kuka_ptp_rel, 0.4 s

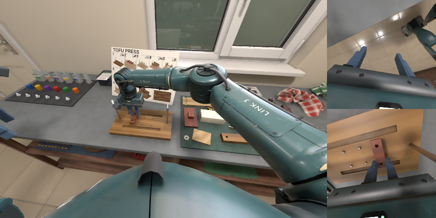R joints 89 -13 -105 50 -81 79 -106, 500 112 54, 0 -1 -100, 20 98 -1, 23. L joints 114 90 -94 115 -81 108 -21, 329 429 221, -1 0 -100, -74 -67 1, 76. Torso joints 353. Base. Camera 109 -6 482, 69 -6 -72, -8 -100 0

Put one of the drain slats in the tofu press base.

R: PTP_REL {A1 -0.88, A2 -0.20, A3 -0.45, A4 -0.49, A5 -0.39, A6 -0.66, A7 -0.18}
R: GRIP(0.0)
